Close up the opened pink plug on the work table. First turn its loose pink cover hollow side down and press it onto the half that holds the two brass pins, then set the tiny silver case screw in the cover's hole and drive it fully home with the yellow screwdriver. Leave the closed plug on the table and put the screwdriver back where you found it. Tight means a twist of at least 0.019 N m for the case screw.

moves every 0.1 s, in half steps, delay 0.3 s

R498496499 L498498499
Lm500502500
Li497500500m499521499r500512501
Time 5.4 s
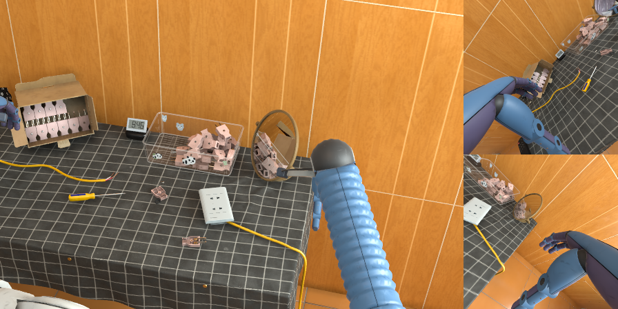C539 R560783557500600500522500597116t515473639i523611642m506611642r489611637e570758414 L377771590500600500478500403116t515527639i523389642m506389642r490388637e257762546

Li495500500m499554482r499551491
Li493500500m500568458r500573464
Li495500500m501551443r502562437
Lr502529444
hold
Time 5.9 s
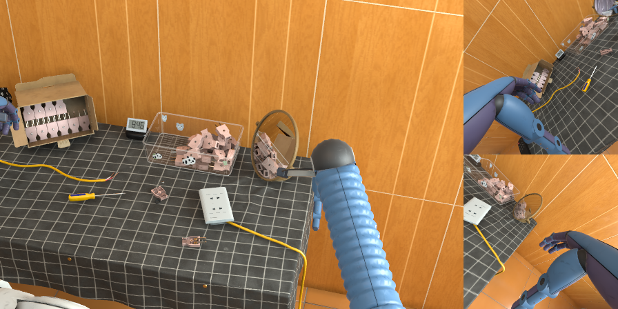C539 R561783557500600500522500597116t515473639i523611642m506611642r489611637e570758414 L377771590500600500478500403103t515527639i519389642m505429633r489423635e257762546

Lm500501494
hold
Ri499500500m500498500
Ri497500500m499475498r500488501
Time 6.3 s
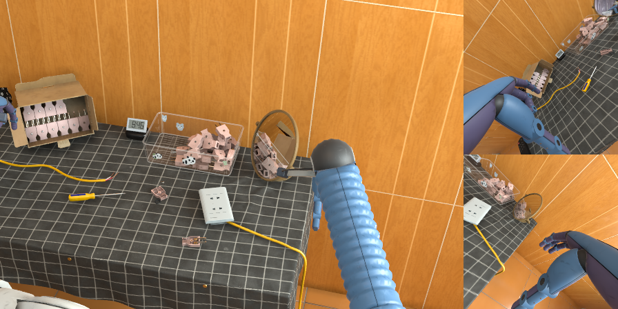C539 R561783557500600500522500597116t515473639i523611642m506611642r489611637e570758414 L377771590500600500478500403085t515527639i515389642m506466582r491469572e257762546

Ri495500500m499442479r499450491
Ri494500500m500432453r500427464
Ri495500500m501453449r502438437
Rm502481462r502470444
hold
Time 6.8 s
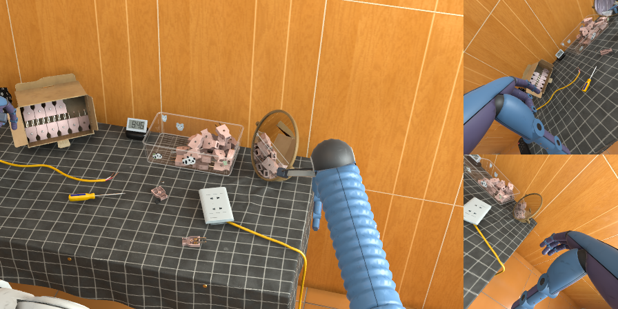C539 R561783557500600500522500597108t515473639i520611642m505582638r489593638e570758414 L377771590500600500478500403084t515527639i515389642m506466580r491469571e257762546

Rm500499492r501500491
Rt500501500 Lt500499500i500501500
R486496502501500503500t500504502i500496500 L522506506500506500500t500496501i500504500
R466500511502500510500t500507502i500493500 L562522518500516500500t500493502i500508500
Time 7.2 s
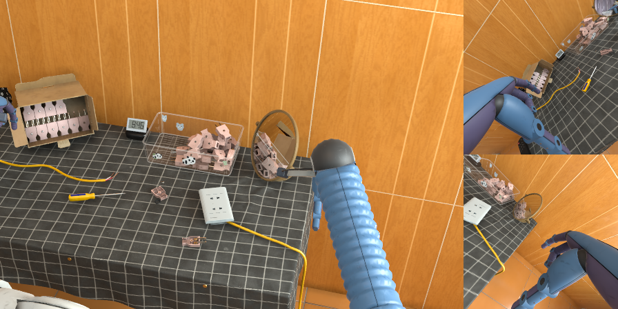C539 R561783557500600500522500597085t515473639i515611642m507535584r491531573e570758414 L377771590500600500478500403084t515527639i515389642m506466580r491469571e257762546

R455504516504500515500t500510502i500490500 L592534525500524500500t500490502i500510500
R453506520504500515500t500511501i500490500 L597536528500526500500t500489502i500510500
R452502517504500515500t500509503i500489500 L596534527498526499500t500491503i500510500e577518529
R450500516504500515500t500511501i500489500 L596534527498526499500t500490501i500510500e578514528
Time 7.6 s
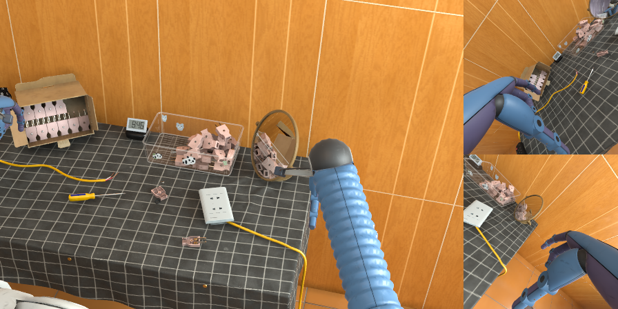C539 R559783557498600501522500597081t515475639i515608642m506535581r491531571e569759416 L380772591500600500474500403081t515525639i515392642m506466580r491469571e262764548

R450500516504500515500t500511501i500489500 L597536528500526500500t500489500i500511500e581516525
R449502518504500515500t500511499i500489500 L597536528500526500500t500490499i500511500e582518523
R452504517504500515500t500506499i500489500 L597536528501526498500t500497499i500511500e583516521
R452504517504500515500i500489500 L597536528501526498500t500495498i500511500e583514517
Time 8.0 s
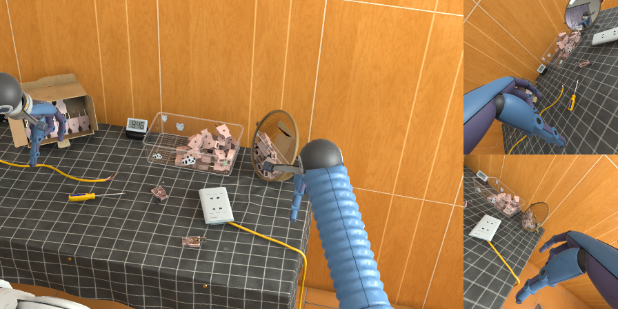C539 R547785562486599503522500597059t515490644i515593642m506535581r491531571e567765420 L403782597498600498455497411059t515510644i515407642m506466580r491469571e278768554

R452502517504500515500t500505498i500489500 L597536528501526498500t500494498i500511500e586512514
R450502516504500515500t500505500i500489500 L596534527500526500500t500493501i500505500e589510513
R450506516503500517500t500507501i500495500 L596536525498524499500t500493501i500505500e592510512
R451504519503500517500t500509501i500495500 L597536528499524497500t499491501e593506508
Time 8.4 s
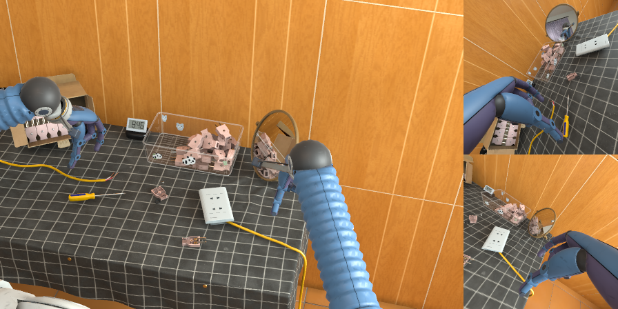C539 R537787567475597506523500597043t515499643i515579642m506535581r491531571e565771424 L424790603497600498439496421045t515504643i515421642m506466580r491469571e295770559

R451504519504500515500t500510501 L594544526501522498500t499495500
R452502517504500515500t499501500 L584554524501516498500t499495500
R450506516504500515500t499503501i500495499m501499497r500500497 L576570518501510498500t500498500i500502499r500500499
R450504516504500515500t499502500i499500500m500499500r500500499 L568578516t500496501i500504499m501501497r500499497
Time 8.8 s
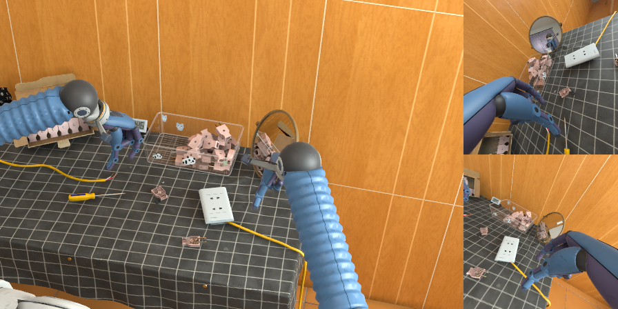C539 R526788571463593508522501597031t516506644i515569642m506535580r491531571e562777428 L445798609496600497425495434032t516495644i515429642m506465580r491469571e314771561

R463502513504500511500t499505500i500501500r500500501 L546562510t499500500i499500500m501501500r501500500
R482498505m500499501r500500502 L520528505t499496501i500502500m500501499r500500499
R494496499501500503500t499505500 Lt499499500i500497501m500501501r500501501
Rt499503500i500496499m501499499r500500499
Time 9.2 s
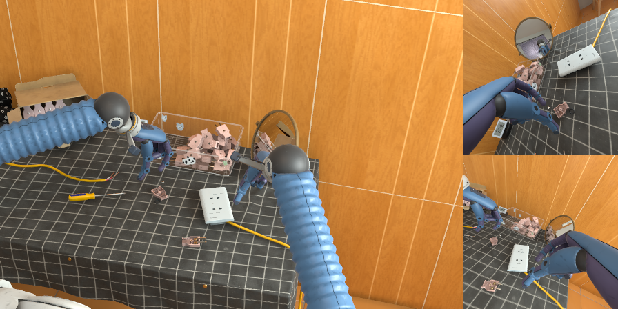C539 R516790575454588510522500597025t516510644i515565642m506535580r491531569e558783432 L462813614496600497420495440027t516490644i515431641m506465580r491468570e330775560

Rt499503500m501499497r500500497 Lr500500501
Rt499500500i500501500m500499500r499500500
Rt499502500i500503501r500500501
hold
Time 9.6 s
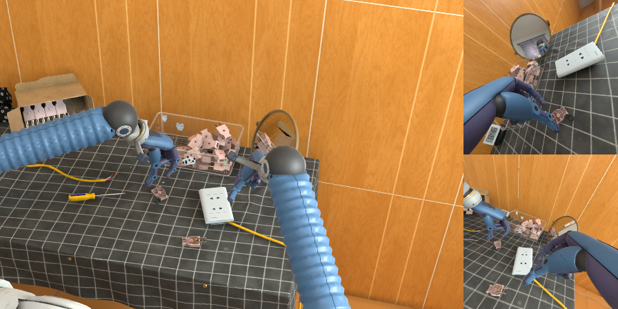C539 R513790576451587511522500597022t516514644i515566642m506536580r491531571e557785432 L465816614497600497420496440027t516489645i515430642m506465580r491469570e333777559

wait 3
R496494498 L496494498
R496492498 L496492498
R496492498
hold
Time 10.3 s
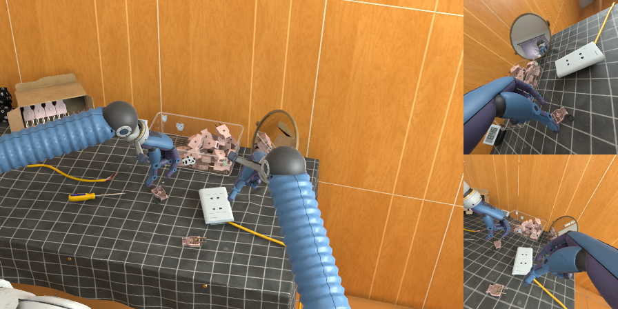C539 R514790576451587511522500597022t516514644i515567642m506536580r491531570e557785432 L465817614497600497420496440027t516490644i515429642m506465580r491469571e333777559

hold
L496514498
L496532498
L496542498e505516494
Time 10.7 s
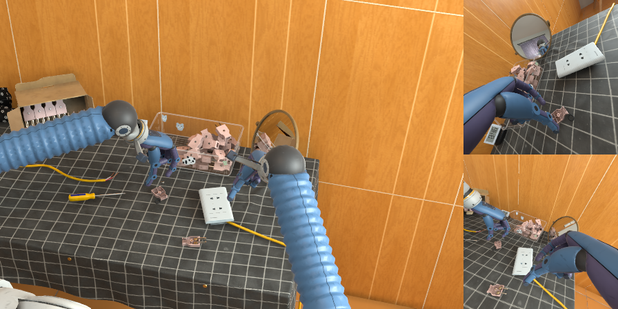C539 R513789576451587511522500597022t516514644i515567642m506536580r491531570e557785433 L465816614497600497420496440027t516490644i515429642m506465580r491469571e333777559

L498536499500502500500
L497520501
hold
hold
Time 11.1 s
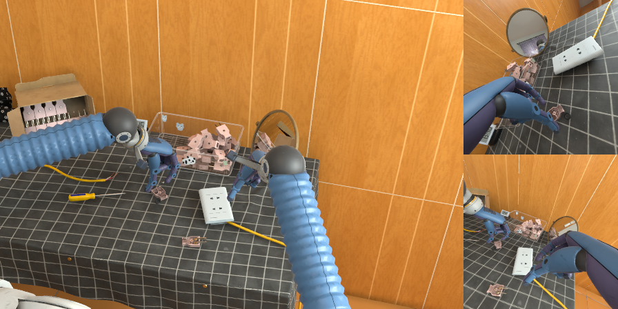C539 R513789576451587511522500597022t516514644i515567642m506536580r491531570e557785433 L464822614497600497420496440027t516490644i515429642m506465580r491469571e332779558

hold
hold
L499500497
L499502497502500501500
L499502497
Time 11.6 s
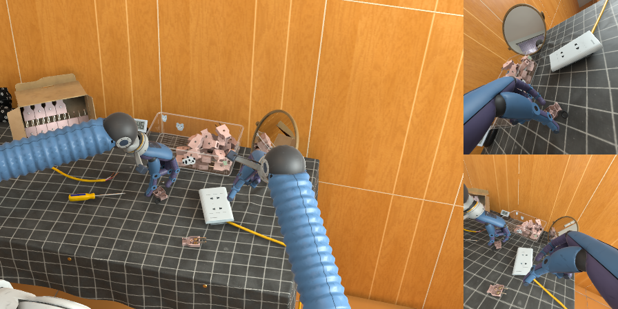C539 R513789576451587511522500597022t516514644i515567642m506536580r491531570e557785433 L464825615497600497420496441027t516490644i515429642m506465580r491469571e332780557

L498502499
hold
L498500499
L498500499
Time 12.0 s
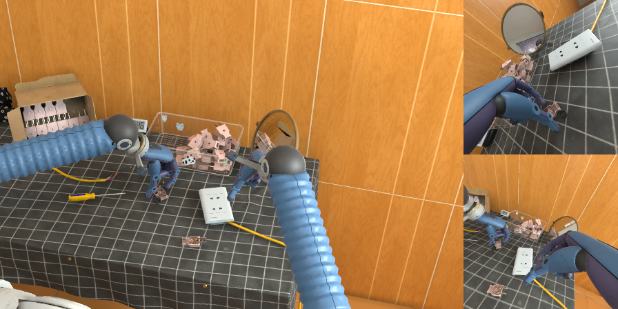C539 R513789576451587511522500597022t516514644i515567642m506536580r491531570e557785433 L464826614496600498420496441027t516490644i515429642m506465580r491469571e332780557

hold
L498500499
L498502499
L498496499
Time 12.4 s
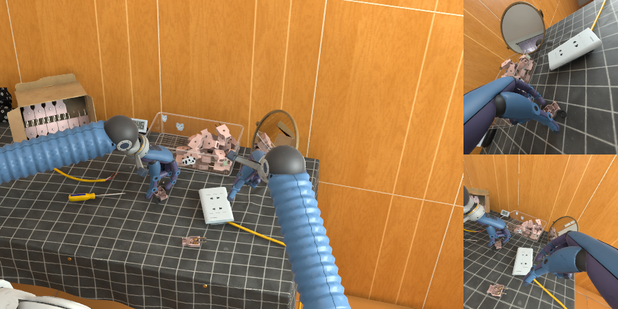C539 R513789576451587511522500597022t516514644i515567642m506536580r491531570e557785433 L464827615496600498420496441027t516490644i515429642m506465580r491469571e332781557

hold
hold
Li499500500
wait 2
Lt499500500i500501500
Lt499496500i501505500
hold
Li500505500
Lt499496500i500505500
L499496497t499496500i500505500
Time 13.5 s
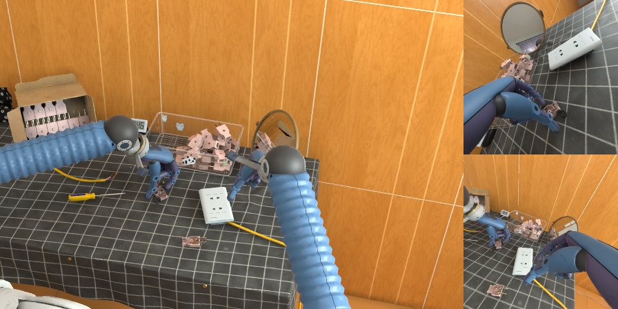C539 R513789576451587511522500597022t516514644i515567642m506536580r491531570e557785433 L464827615496600498420496441027t516490644i515431642m506465580r491469571e333781557

Lt499496500i500505500
Lt499495500i500505500
Li500505500
Lt499495500i500505500
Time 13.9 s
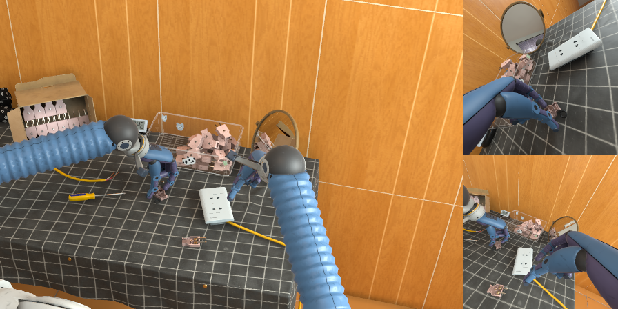C539 R513789576451587511522500597022t516514644i515567642m506536580r491531570e557785433 L464827615496600498420496441020t516487644i515437642m506465580r491469571e333781557

Lt499495500i500501500
Lt498496500i500504498m500501500r500500499
Lt499493501i501507497m500501496r500500496
Lm500500496
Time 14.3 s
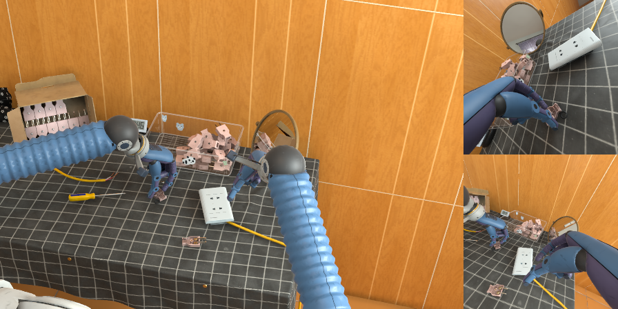C539 R513789576451587511522500597022t516514644i515567642m506536580r491531570e557785433 L464827614496600498420496441016t517484644i515442643m506465580r491469571e333781557

Lm500500496r500500496
Lt499493500m501500496r500499496
hold
Li500506498m500500496r500499497
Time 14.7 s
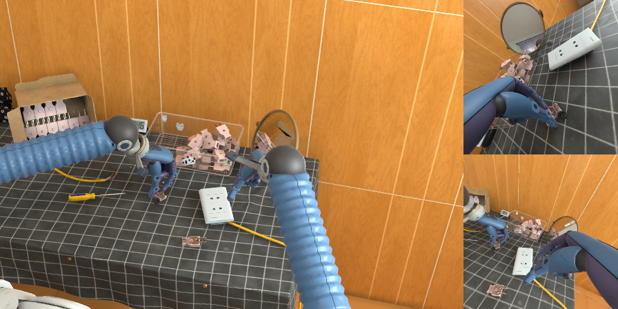C539 R513789576451587511522500597022t516514644i515567642m506536580r491531570e557785433 L464827614496600498420496441015t516483645i516443642m506464578r491469567e333781557

R496496500501500503500 L497478496m500500496r500499497
R489496504503500512500 L498434495
R483498508504500520500 L496414494496496494500t499494501i500506499m500500496r500499498
R481498509506500520500 L494434493491492482500t499496500i500504499m500500496r500498498
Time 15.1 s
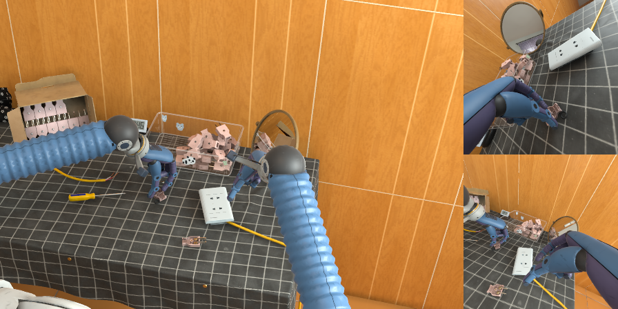C539 R513789576451587511522500597022t516514644i515567642m506536580r491531570e557785433 L464827614496600498420496441015t516483644i516443642m507464576r491468563e333781557

R481498509506500520500 L493466492483490474500t498501499i499496502m500503507r500502509
R486498507504500515500 L494484495487492481500t498498499i499499502r500503510
R495496502 Lt498497500i499501502r500502509
L499496497t499495500
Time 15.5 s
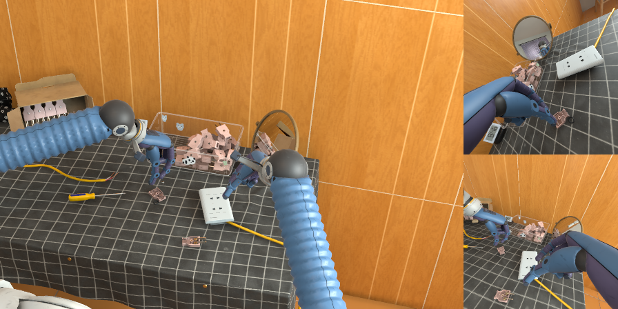C539 R510789577442580513522500598022t516514644i515567642m506536580r491531570e555789433 L464814613502600495421498438005t516476645i516449640m506463572r491466560e330778558

Lt498495500i500506500
Li500506499
Lt498496499i500506499
Lt499497499i501503500
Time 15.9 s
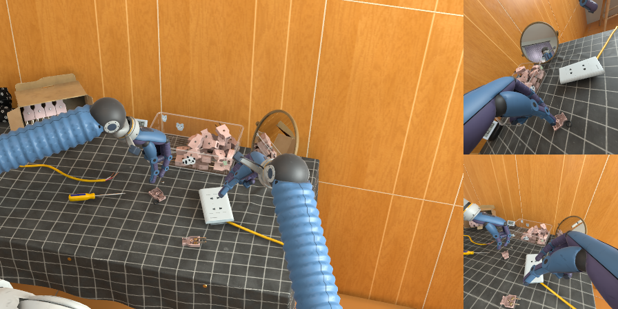C539 R509789578436576515522500598022t516514644i515567642m506536580r491531570e553791432 L464813612510599489423501436003t516475645i515448643m506466578r491468570e328781557

Lt499496498m500500503
L498498499t499498499i500492500
L497508501503498504500t499504499i500489500
L497518501507496510500t498509500i499487500
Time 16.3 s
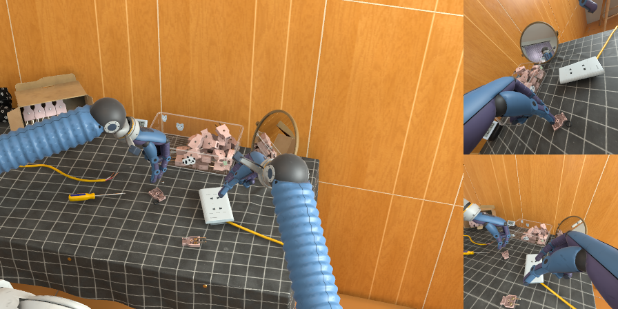C539 R508789578436576515522500598022t516514644i515567642m506536580r491531570e553791433 L464813612510599489423501436000t516472644i515455642m506465579r491468570e328781557

L497522501507494512500t499513499i500487500
L497520501508494511500t499514499i500488500
L497522501507496510500t499514499i500489500
L498524499507496510500
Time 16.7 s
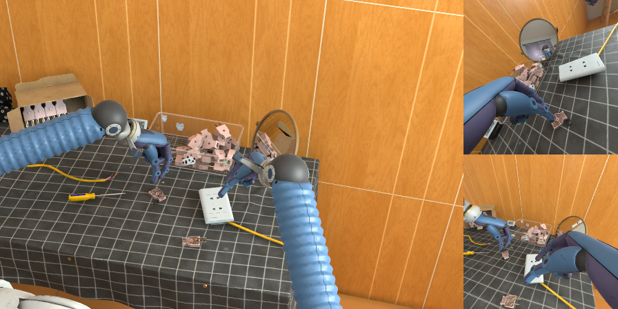C539 R508789578436576515522500598022t516514644i515567642m506536580r491531570e553791433 L464815613507599491424500435001t517471644i516445642m506465581r491468570e329781557

L498524499505496509500
L498524499
L498524499
L498520499
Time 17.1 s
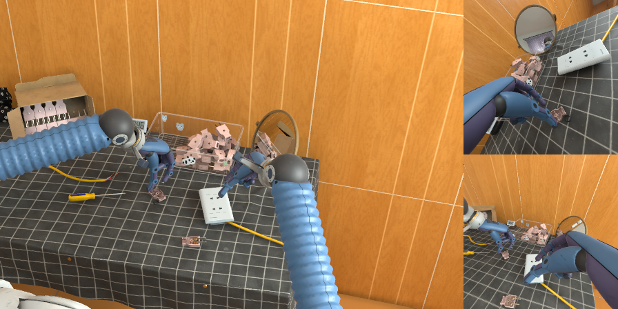C539 R508789578436576515522500598022t516514644i515567642m506536580r491531570e553791433 L463821614500600496427497432019t517482644i515431642m506466582r491468570e331781557

L498510499
hold
hold
Lt499500499i500501500
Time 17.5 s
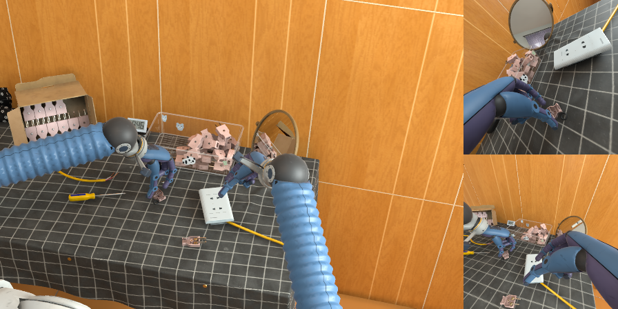C539 R508789578436576515522500598022t516514644i515567642m506536580r491531570e553791433 L463827614498600497428496431020t517484644i515430642m506466582r491468570e332783556

L498498499t499496499i500504500
Lt499495499i500505500
L498498499502500501500t499495499i500505500
L498500499t499495499i500505500
Lt499498499i500503499m500500499
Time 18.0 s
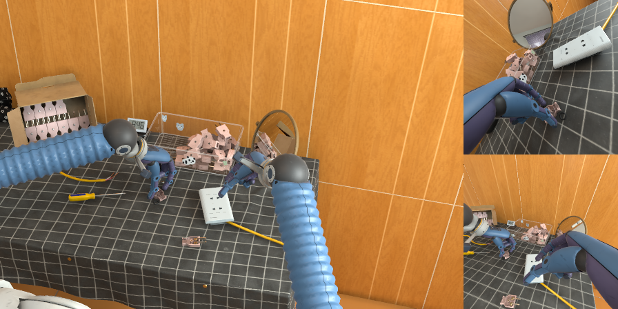C539 R508789578436576515522500598022t516514644i515567642m506536580r491531570e553791433 L463827614498600497428497431015t517479644i515432642m506466582r491468570e332784555

Lt498495500i500507498m500500496r500500497
Lr500500496
Lm501500496
Lt499495500m501500496r500499496
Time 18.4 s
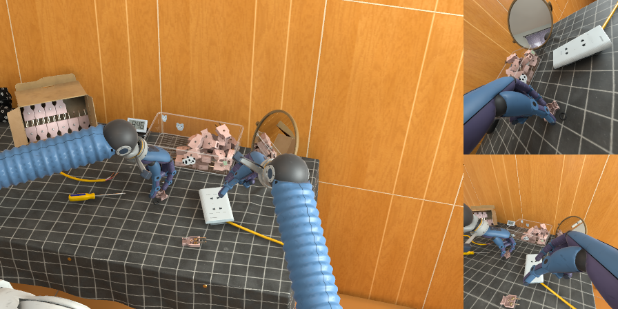C539 R508789578436576515522500598022t516514644i515567642m506536580r491531570e553791433 L463827614497600498428497431010t517475644i515434642m506465581r491468570e332784555

hold
Lm500500496r500499496
hold
Lm500500496r500499497
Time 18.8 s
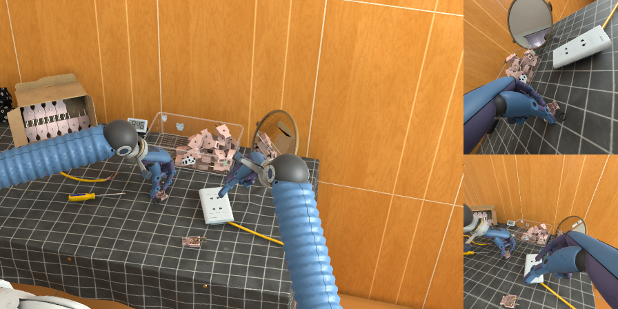C539 R508789578436576515522500598022t516514644i515567642m506536580r491531570e553791433 L463827614497600498427497431010t516475644i515434642m506465578r491468565e332784555

hold
hold
R493496501501500507500 L496490500m501500496r500499499
R487498505503500512500 L496476498
R484498506504500515500 L497446496e503476512
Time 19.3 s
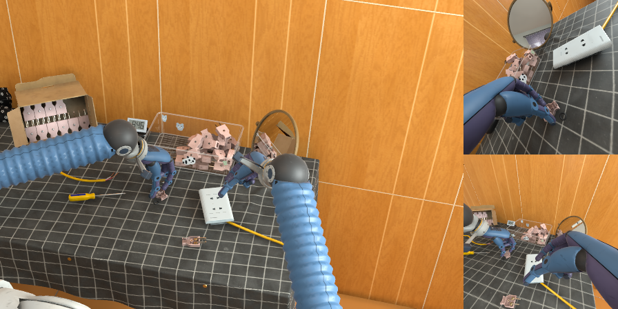C539 R508789578436576515522500598022t516514644i515567642m506536580r491531570e553791433 L463827614497600498427497431010t516475644i515434642m506465576r491466561e332784555

R484498506503500517500 L500424496499500497500e501468516
R484498506503500517500 L496434494493496488500
R484500506504500515500 L495462491487492476500
R484500506504500515500 L493476490483490470500
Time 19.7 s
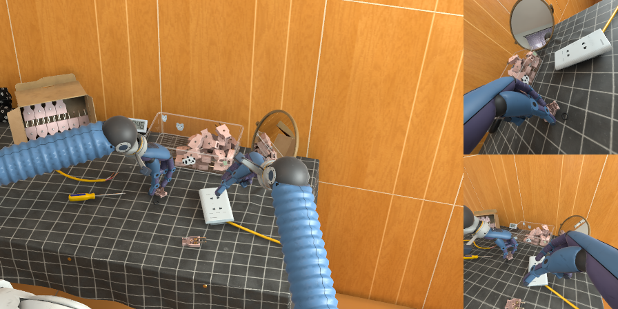C539 R506789579431571516522500598022t516514644i515567642m506536580r491531570e551794433 L463823614497600498428497431010t516475644i515435642m506465575r491465560e331782557

R486498507505500518500 L494478489482488467500
R484498506505500518500 L493480488482488467500
R484498506503500517500 L493484486482488467500
R484498506504500515500 L495482487482490467500
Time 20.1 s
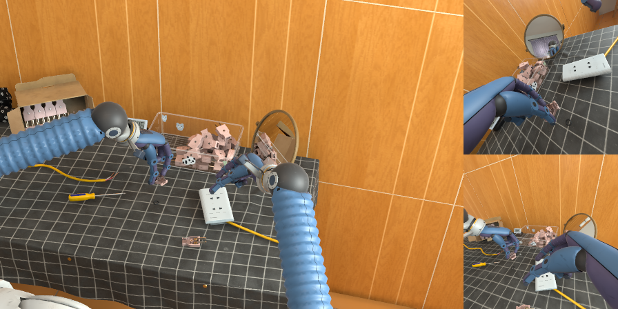C539 R503789581424563517522500598022t516514644i515567642m506536580r491531570e548799433 L463814612509599492430501429010t516475644i515435642m506465575r491465560e327783556

R484500506504500515500 L493484486482490467500
R484500506503500517500 L493484486482488467500
R483500508503500517500 L494486484482488467500e482544467
R483500508504502515500 L496486485482490467500e483544466
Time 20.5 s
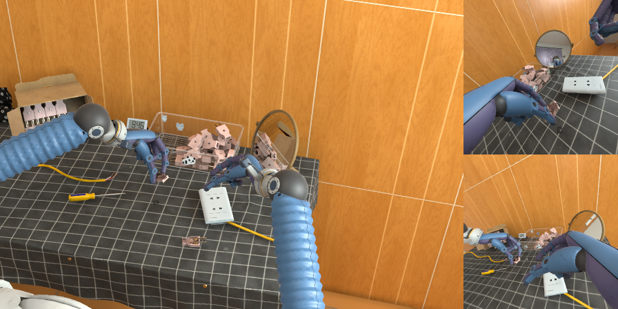C539 R500789583416551519522500598022t516514644i515567642m506536580r491531570e543804434 L464809609535591480438507422010t516475644i515435642m506465575r491465560e321792551

R484498506506502516500 L496484485482490467500e487546463
R482500505505500518500 L496486485482488467500e490550460
R484500506503500517500 L496486485482488467500
R483500508503500517500 L495488482482488467500
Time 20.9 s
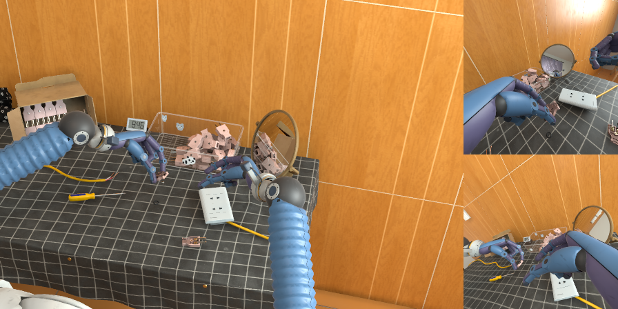C539 R496789584411541520522500597022t516514644i515567642m506536580r491531570e539809435 L464806605557577473447510416010t516475644i515435642m506465575r491465560e316801544

R483498508503500517500 L497486483484490468500
R481500507504500515500 L497486483485490466500
R484498506504500515500 L497486483483488466500
R481500507503500517500 L498488481482488467500
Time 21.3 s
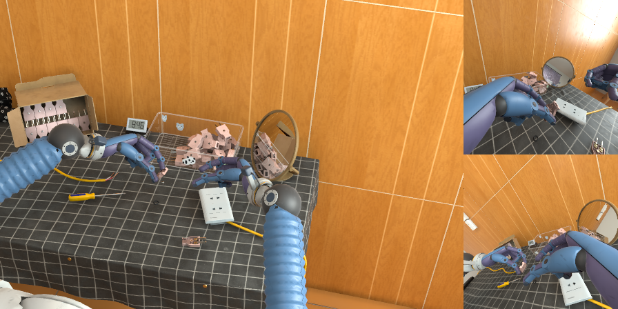C539 R493789586407529522523500597022t516514644i515567642m506536580r491531570e533815436 L464802602575558469456510411010t516475644i515435642m506465575r491465560e314811536

R481500507505500518500 L500488482482488467500
R481500507505500518500 L500488482482488467500
R484500506504500515500 L500488482482490467500
R482498505504500515500 L498486481482490467500e507530457
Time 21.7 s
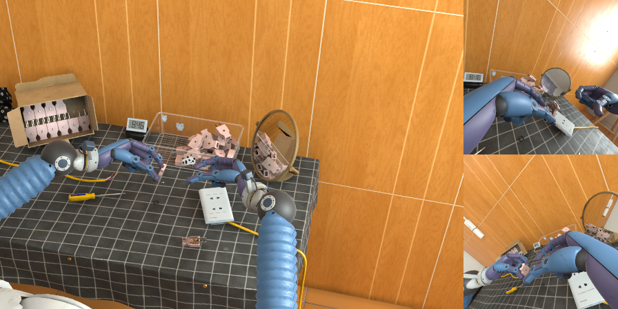C539 R490789588404517522522500597022t516514644i515567642m506536580r491531570e527820437 L465799599589535470466508406010t516475644i515435642m506465575r491465560e315821525

R484500506504500515500 L500488482484490468500e499520469
R489498504502500510500 L499492488490492480500e498510481
R495496502 Le501502494
hold
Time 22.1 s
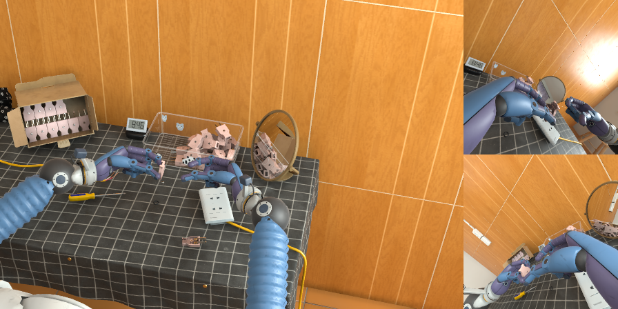C539 R486789589403505522522500597022t516514644i515567642m506536580r491531570e519826439 L465795596596510475474502403010t516475644i515435642m506465575r491465560e317830514

hold
hold
hold
R472496507
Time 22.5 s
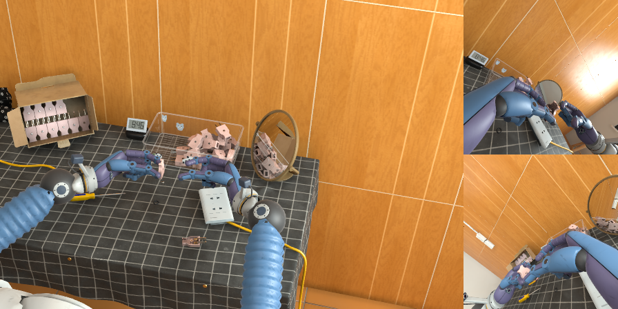C539 R485789590403500522522500597022t516514644i515567642m506536580r491531570e516827439 L466794595598500478478499402010t516475644i515435642m506465575r491465560e317831511

R446498517
R438498519
R444498516
R457498511
